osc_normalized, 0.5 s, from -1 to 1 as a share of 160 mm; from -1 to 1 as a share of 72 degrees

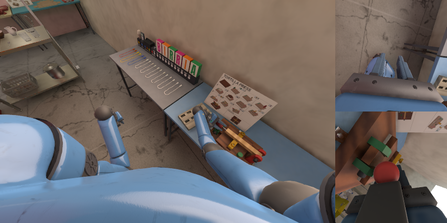R 501 -330 120, -23 -89 -39, 54 -45 71, 32. L 376 382 196, 21 11 -97, 73 -67 8, 34. Base. Camera 99 11 870, 53 8 -84, 16 -99 0

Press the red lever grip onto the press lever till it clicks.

[-0.041, -0.047, 0.001, 0.000, 0.000, 0.000, 0.99, 0.000, 0.000, 0.000, 0.000, 0.000, 0.000, 0.27, 0.000, 0.000, 0.000]
